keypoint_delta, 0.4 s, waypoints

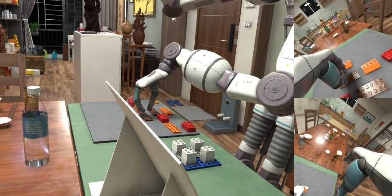R -94 -116 1280, 0 100 0, -98 0 -18, 119, tips 21 -14 152, 30 130 154, 6 130 155. L 11 340 1171, 1 100 1, 94 -1 34, 11, tips 21 -42 153, 33 -74 155, 9 -74 155. Camera 398, 1 25 97, 100 -5 0

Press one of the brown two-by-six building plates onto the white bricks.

L502522498496499498505499501t500500500i500500500m500499500
